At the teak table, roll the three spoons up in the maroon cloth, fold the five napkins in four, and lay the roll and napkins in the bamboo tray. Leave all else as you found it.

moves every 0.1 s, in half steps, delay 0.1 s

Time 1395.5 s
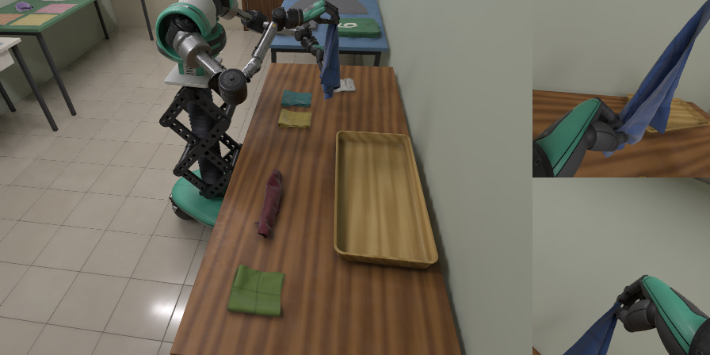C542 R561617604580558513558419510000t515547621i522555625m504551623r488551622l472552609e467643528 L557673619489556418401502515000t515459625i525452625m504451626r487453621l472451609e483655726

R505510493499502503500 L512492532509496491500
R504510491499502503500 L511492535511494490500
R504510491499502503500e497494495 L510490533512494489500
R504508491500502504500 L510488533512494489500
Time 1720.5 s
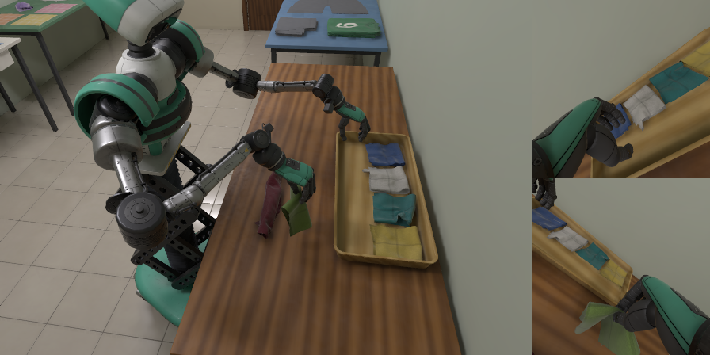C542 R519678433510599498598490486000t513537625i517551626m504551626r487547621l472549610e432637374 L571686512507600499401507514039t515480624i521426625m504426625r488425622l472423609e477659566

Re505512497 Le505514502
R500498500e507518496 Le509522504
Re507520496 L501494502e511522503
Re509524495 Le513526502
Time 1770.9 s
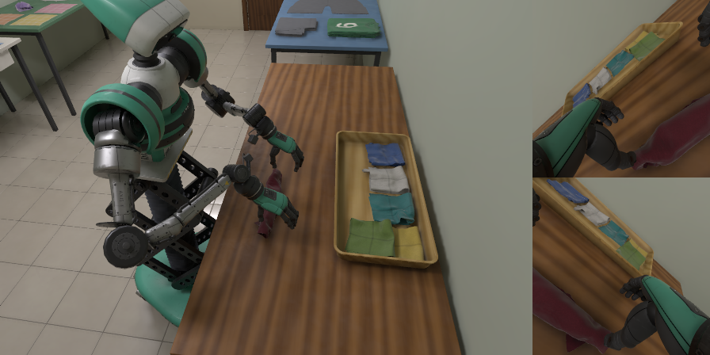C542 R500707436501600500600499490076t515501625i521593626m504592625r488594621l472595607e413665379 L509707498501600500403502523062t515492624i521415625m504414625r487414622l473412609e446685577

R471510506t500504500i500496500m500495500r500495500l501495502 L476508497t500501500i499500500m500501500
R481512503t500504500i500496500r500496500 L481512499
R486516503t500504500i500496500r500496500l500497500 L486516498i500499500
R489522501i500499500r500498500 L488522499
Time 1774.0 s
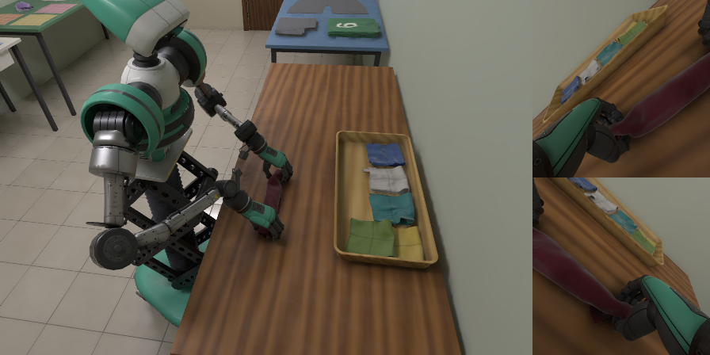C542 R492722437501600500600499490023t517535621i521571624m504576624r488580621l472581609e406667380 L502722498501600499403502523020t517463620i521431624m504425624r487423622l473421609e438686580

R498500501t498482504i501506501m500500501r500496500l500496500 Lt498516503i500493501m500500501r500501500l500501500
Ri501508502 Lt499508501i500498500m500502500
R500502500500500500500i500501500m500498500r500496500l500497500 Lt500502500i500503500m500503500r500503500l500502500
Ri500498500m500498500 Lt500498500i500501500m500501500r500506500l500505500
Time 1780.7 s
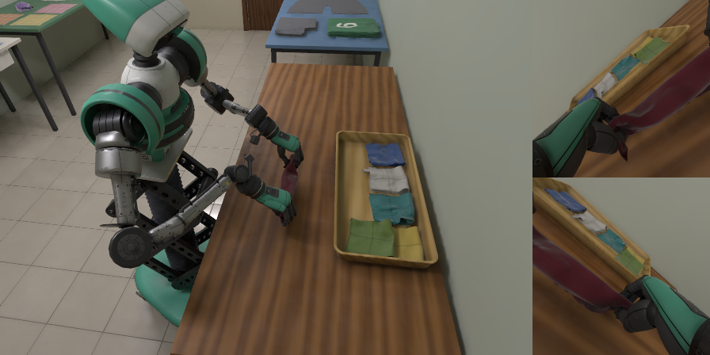C542 R506707439511599499599489491000t517546621i522561625m504558625r488553622l473555609e414669382 L516707501510599498403511524000t517453621i520438626m504442625r488447622l472446609e446683580

R532476515 L532474517
R535474515501500497500 L536472517499500498500
R539472518 L536474517499500498500
R539472518 L539474518
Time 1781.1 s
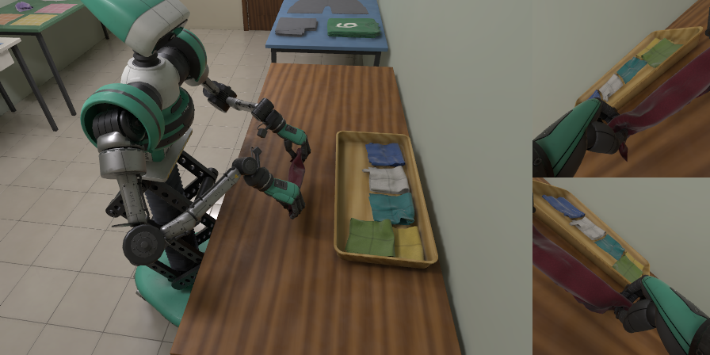C542 R513702442512599499599488491000t517546621i522561625m504558625r488553622l473555609e421671386 L523702504511599497403512523000t517453621i520438626m504442625r488447622l472446609e449681581

R541472517499500498500 L539474518501500497500
R538476516 L541474517
R538478516499498498500 L539478518499498498500
R536480517 L536480517498498496500
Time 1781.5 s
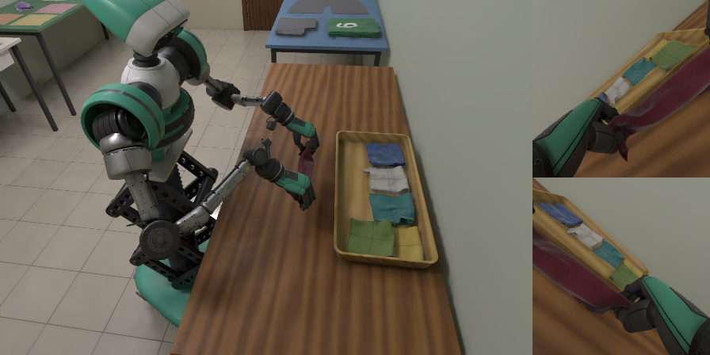C542 R521697446513599499599487491000t517546621i522561625m504558625r488553622l473555609e429673390 L531697507513599497404513523000t517453621i520438626m504442625r488447622l472446609e453679581

R535482515501500497500 L534482518
R535484515 L533484516
R535486515500500496500 L536484517
R536484517 L536484517499500498500
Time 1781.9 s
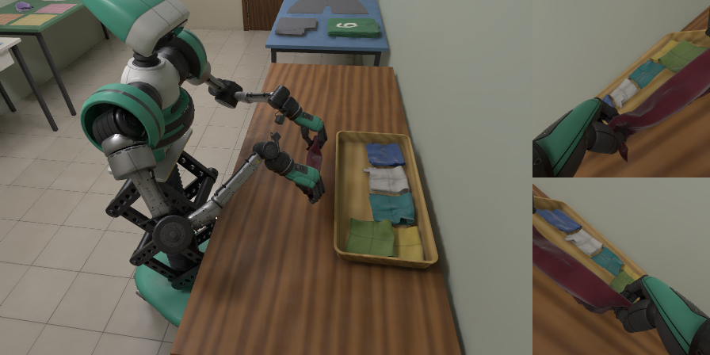C542 R528694449514599499599486491000t517546621i522561625m504558625r488553622l473555609e436673395 L538694511514599497404514522000t517453621i520438626m504442625r488447622l472446609e456678581

R534484518 L537484519
R535486520 L535486520
R537486519499500498500 L538486521499500498500
R537486519 L537488519
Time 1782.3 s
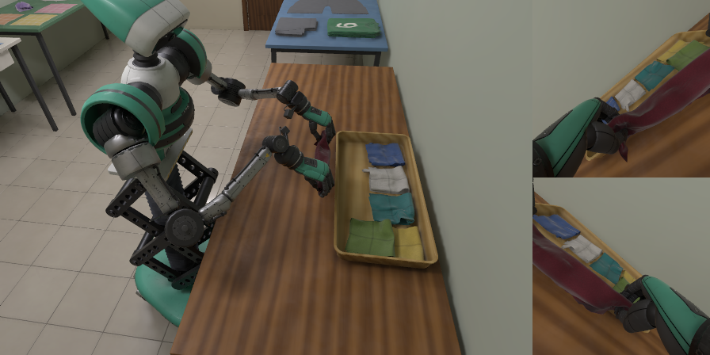C542 R535692453515599499599485491000t517546621i522561625m504558625r488553622l473555609e442673400 L545691514514599497404515522000t517453621i520438626m504442625r488447622l472446609e459676581

R536488517 L539488518501500497500r500501500
R538488516501500497500 L539490518501500497500
R538490516 L539490518
R538492516500500496500 L538492516498500496500
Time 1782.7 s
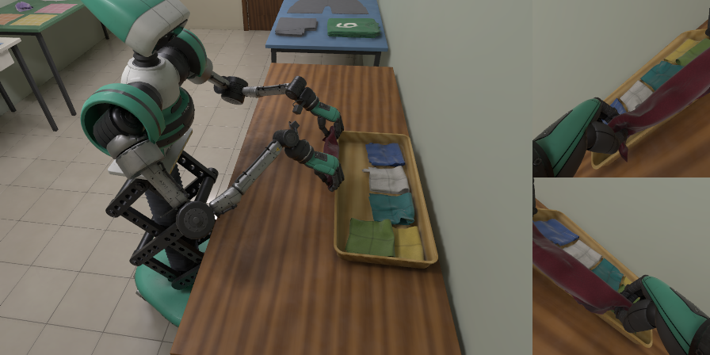C542 R543689456516599499598484492000t517546621i522561625m504558625r488553622l473555609e449671405 L553689518516599497404516523000t517453621i520438626m504442625r488447622l472446609e463673580

R537494515e528486519 L538492516
R539496514 L537496515e515488499
R539496514 L539496514e519486497
R540500511499500498500 L538500512499500498500
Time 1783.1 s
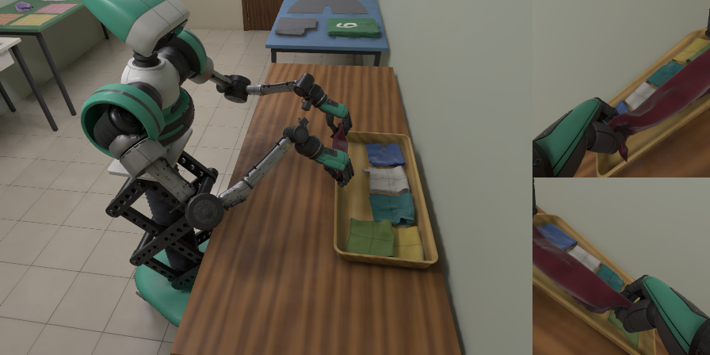C542 R551689459517599499598483492000t517546621i522561625m504558625r488553622l473555609e454669410 L561688521517599496404517523000t517453621i520438626m504442625r488447622l472446609e466671580

R540500511500500496500 L540500513
R542500512 L542502512500500496500
R542502512 L542502512
R542504512498500496500 L542504512
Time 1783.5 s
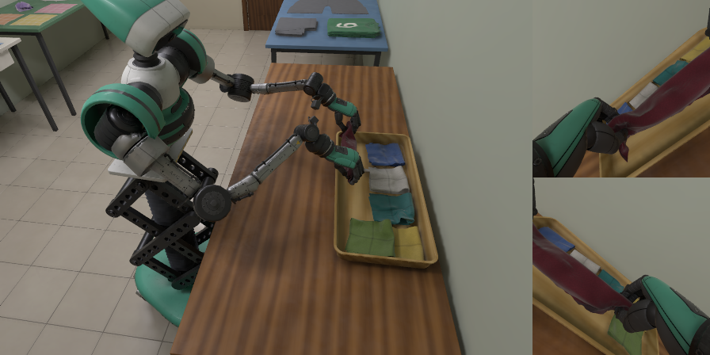C542 R559689462518598499598482492000t517546621i522561625m504558625r488553622l473555609e459667415 L569689523518598496404519523000t517453621i520438626m504443625r488448622l472446609e469669578

R541504510 L542504512498498496500
R540506508 L541504510
R538506507501500497500 L537506510
R535506507 L533504507501500497500
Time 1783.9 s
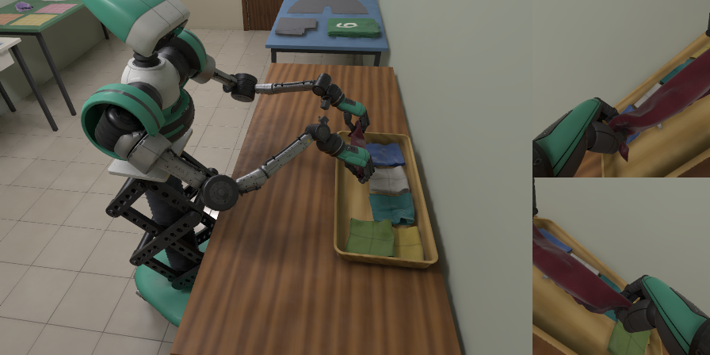C542 R568690464519598498598481492000t517546621i522561625m504558625r488553622l473555609e463664421 L578690526519598495405520522000t517453621i520438626m504443625r488448622l472446609e473668575

R530506502 L530506505
R526506502 L527506504
R523510501 L523510501
R521514501 L521514501
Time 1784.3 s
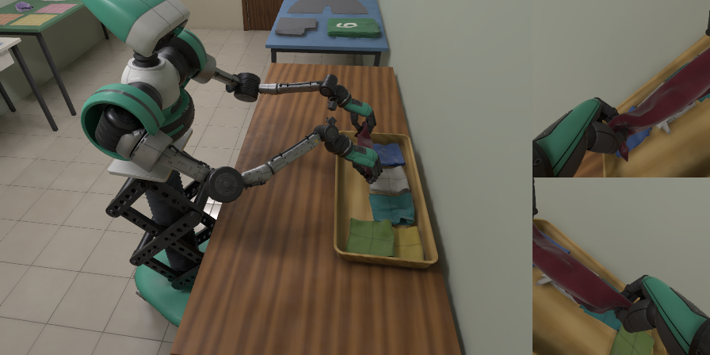C542 R574692465520598498598480492000t517546621i522561625m504558625r488553622l473555609e467661426 L584692527520598496405520522000t517453621i520438626m504443625r488448622l472446609e476666571

R520520499 L519518501
R518522500i499482493 L517524502
R515526499 L516526501
R513526500499500498500 L516526501
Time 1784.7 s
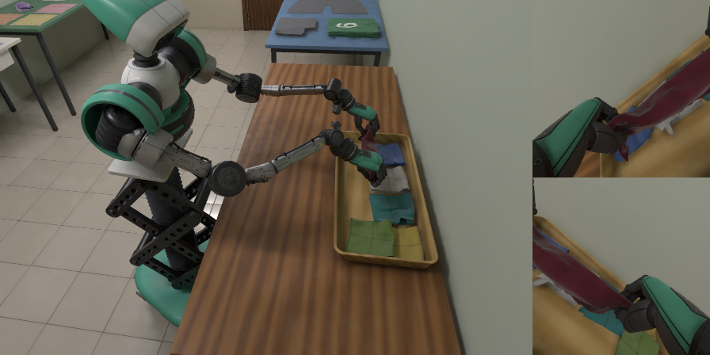C542 R578696465520598498598480492000t518546621i522561625m504558625r488553622l473555609e468659429 L588696527520598496405521522000t517453621i520438626m504443625r488448622l472446609e478665568

R512526498 L513524500
R512522501 L511522499
R509516500 L507518501
R504510500 L505510502
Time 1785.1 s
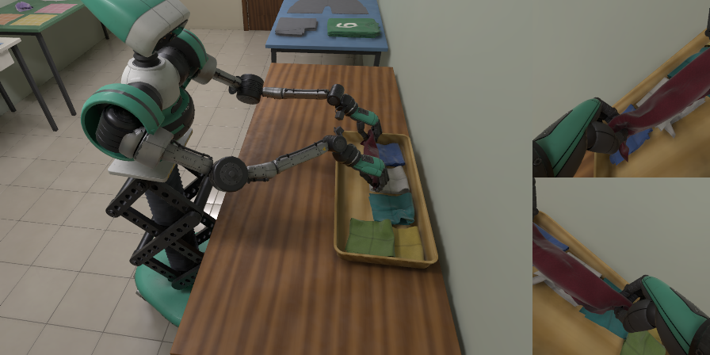C542 R581701465520598498598480492000t518546621i523561625m504558625r488553622l473555609e469658433 L591701527520598496405521522000t517453621i520438626m504443625r488448622l472446609e479665566

R502504499
hold
hold
hold
hold
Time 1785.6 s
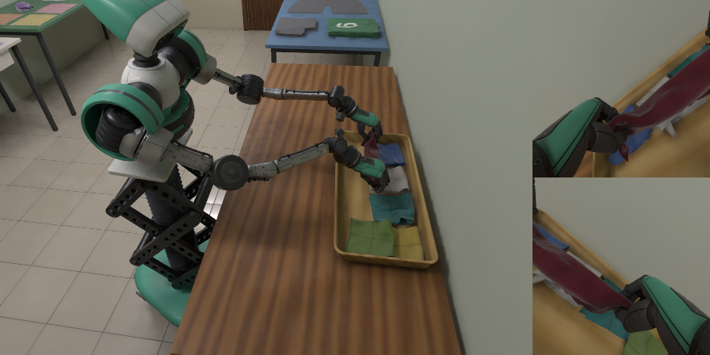C542 R581702465521598498597479492000t518546621i523561625m504558625r488553622l473555609e469657434 L591702527520598496405521522000t517453621i520438626m504443625r488448622l472446609e479665565

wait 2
R498502501 L498502501
R498506501 L498506501
R498510501 L498510501
R499512498 L500514500
R499516498 L498518501
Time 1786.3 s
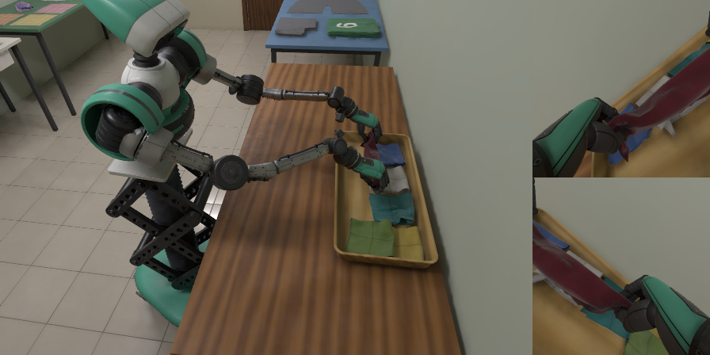C542 R581704465521598498597479492000t518546621i523561625m504558625r488553622l473555609e469658434 L591703527520598496405521522000t517453621i520438626m504443625r488448622l472446609e479665565

R499520498 L497520499501500502500
R497522499501500502500 L497520499
R498520501 L498518501
R498518501e504496503 L498518501498500501500
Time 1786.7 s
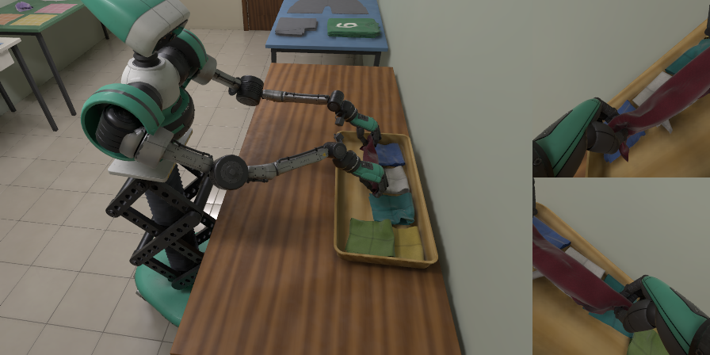C542 R581708465520598498598480492000t518546621i523561625m504558625r488553622l473555609e469658435 L591707527520598496405520522000t517453621i520438626m504443625r488448622l472446609e479666564

R498516501e504494500 L498516501499500503500
R497512499499500503500e503494496 L498512501
R495510498e503496496 L496510500
R493508499 L492510502501500502500
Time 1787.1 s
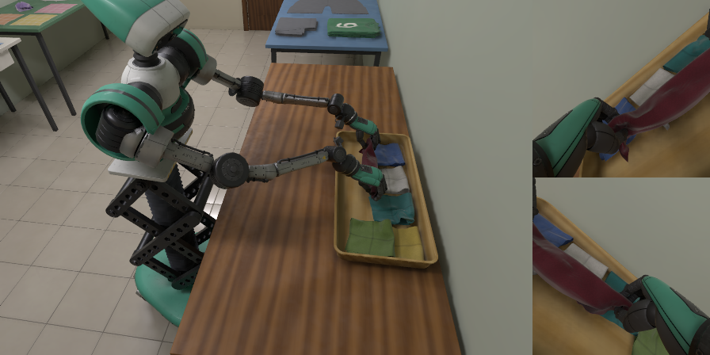C542 R581711465519598498598481492000t518546621i523561625m504558625r488553622l473555609e470657436 L591711527518598495404519522000t517453621i520438626m504443625r488448622l472446609e479666563

R491508500501502502500 L492508502
R489510501 L490508503501500502500
R489508501501500502500 L489508501501500502500
R489508501501500502500 L489506501
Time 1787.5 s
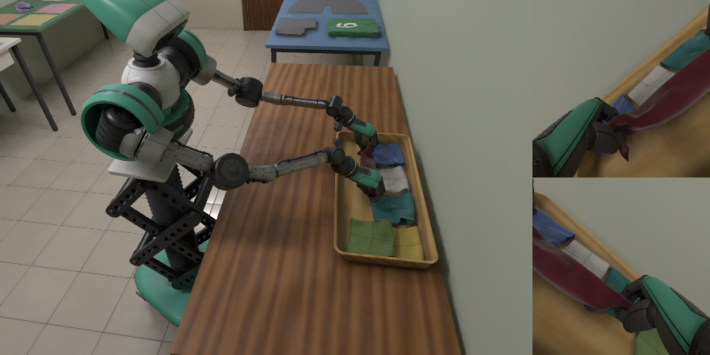C542 R579713465518598498598482491000t518546621i523561625m504558625r488553622l473555609e469658435 L589713527517598496404518523000t517453621i520438626m504443625r488448622l472446609e478667563

R488506499500500504500 L488506502499500503500
R488506502 L488506502500500504500
R488506502 L488506502
R487508500501500502500 L489506501501500502500
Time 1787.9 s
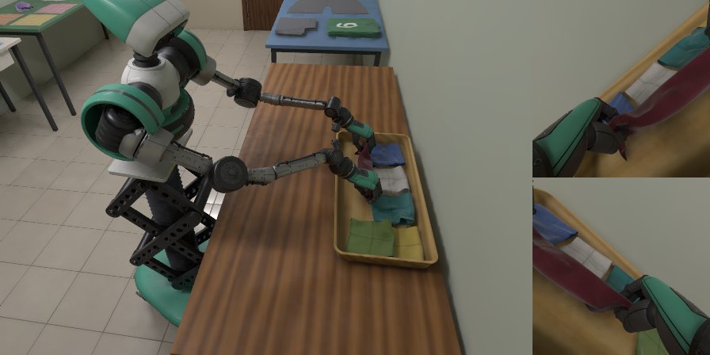C542 R577715466516599498598484491000t518546621i523561625m504558625r488553622l473555609e468659434 L587715527515599496404516523000t517453621i520438626m504443625r488448622l472446609e477668564

R488506499502500504500 L488506502501500502500
R488506499500500504500 L488506502502500504500
R488508502500500504500 L488508502500500504500
R488508502500500504500 L488506502500500504500
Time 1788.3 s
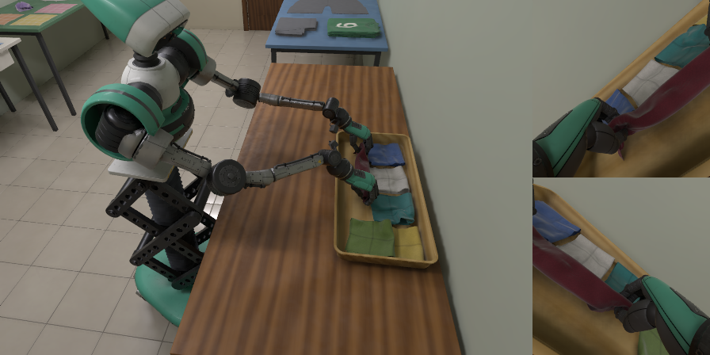C542 R575717466514599499599486491000t518546621i523561625m504558625r488553622l473555609e467661433 L585716528514599497404514523000t517453621i520438626m504443625r488448622l472446609e476669565

R488508502500500504500 L488506502501500506500
R486506503500500504500 L487506500
R486506503501500506500 L487506500502500504500
R488506502 L486506503502500504500t502479489
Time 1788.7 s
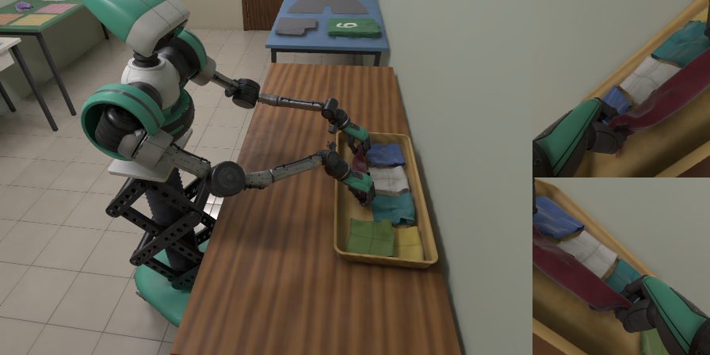C542 R572718466511599499599489491000t518546621i523561625m504558625r488553622l473555609e466662432 L582718528510599497403511523000t517453621i520438626m504443625r488448622l472446609e475670566

R490504503500500504500 L489506501501500506500
R492504502 L492504502
L495502498
R497502499501500502500
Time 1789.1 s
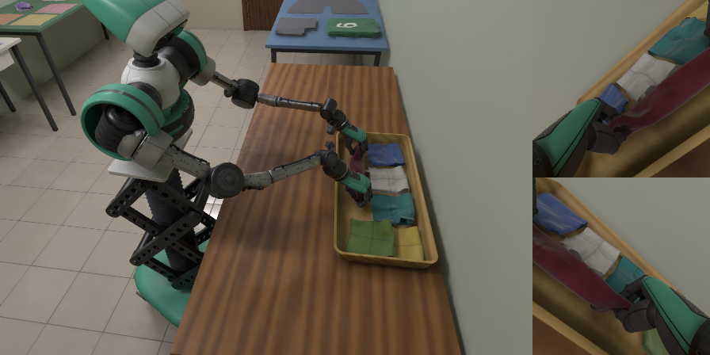C542 R570719467508600499599492491000t518546621i523561625m504558625r488553622l473555609e466663432 L580719528507600498403508523000t517453621i520438626m504443625r488448622l472446609e474670567

hold
hold
hold
Rt500514494i498485495m501493498 Lt501482491i500519493m501507497r500499500l500499500
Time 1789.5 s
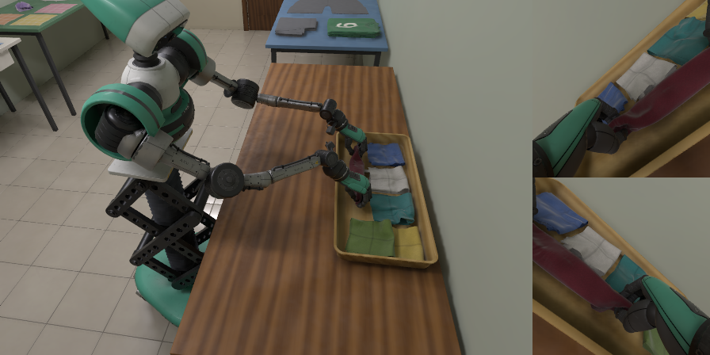C542 R570720467507600499599493491000t518546621i523561625m504558625r488553622l473555609e466663432 L579720528507600498403507523000t517453621i520438626m504443625r488448622l472446609e474670567

Rt500512495i498487496m501494498 L500500500501500502500t499494497i500512496m501503499r500496500l500496500
R500498500501500502500t499507498i498490497m501496499r499502500l500502500 Lt498508502i500505498m500499500r500493500l500493500
R502500499t498496501i499495498m500500499r499505500l500505500 L502500499502500504500t497513503i499502499m500498500
R502500499500500504500t497487503i499501500m500505500r500509500l500508500 Lt497516503i500498500m500494501r500493500l500493500
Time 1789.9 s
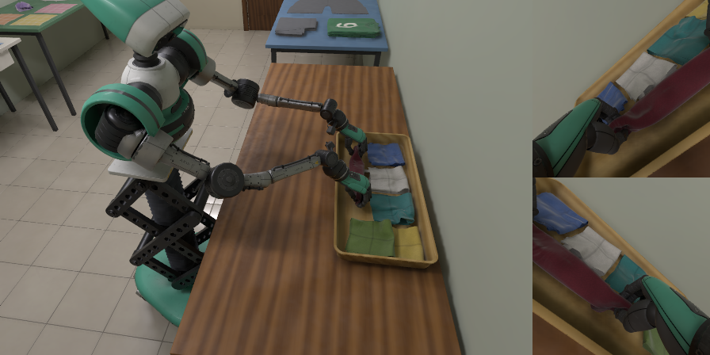C542 R570720467506600500599494491000t518545622i522561626m504557625r488553622l473555609e466663432 L580720528506600499403507523000t517455622i521440626m504442625r488444622l472442609e474670566

Ri499500499m500503500r500506500l500506500 L503498501500500504500i500497500m500497501r500497500l500497500
R503498501t498484502i499507501m500508501r500508500l500508500 Lt500508500i500494500m500494500r500494500l500494500
R502500499501500502500t500495500i500502500m500502500r500502500l500503500 L503498501t501501500i500498500m500499500r500498500l500498500
Rt500493500i500507500m500506500r500506500l500507500 Lt501504500i500494500m500494500r500493500l500493500
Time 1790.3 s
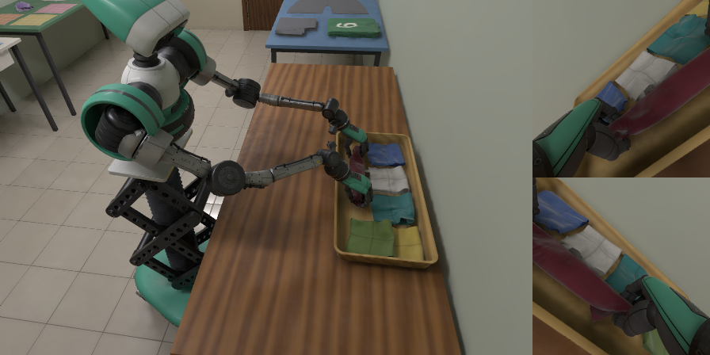C542 R570720467504600500600496491014t515532624i521561625m504562625r487562622l473564609e467662433 L580720528504600499403504523018t514470625i521438625m504438626r488438622l472436609e476669565

R500498500m500504500r500505500
Ll500496500
Rm500502500
R500500500
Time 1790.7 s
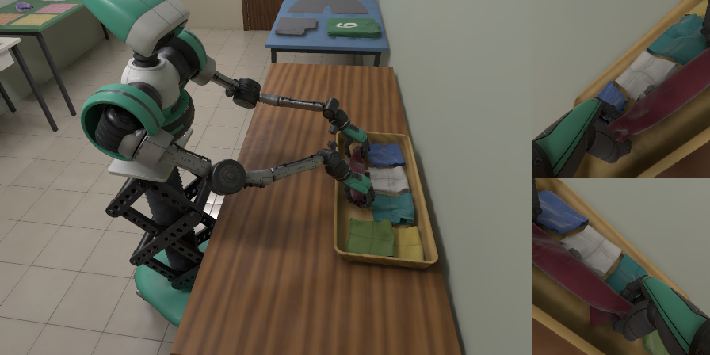C542 R570720467504600500600496491026t515526624i521568625m504567625r487568622l473570609e467661434 L580720528504600499403504523027t515474625i521432625m504432626r488431622l472429609e476669565

Rt500498500i500502500m500502500r500502500l500502500 Lt500502500i500498500m500498500r500499500l500498500
Rt500497500i500503500m500503500r500503500l500504500 Lt500504500i500497500m500497500r500497500l500497500
R500498500 L502498499
Lt500502500
Rt500497500i500502500m500502500r500502500l500502500 Lt500502500i500498500m500498500r500498500l500498500
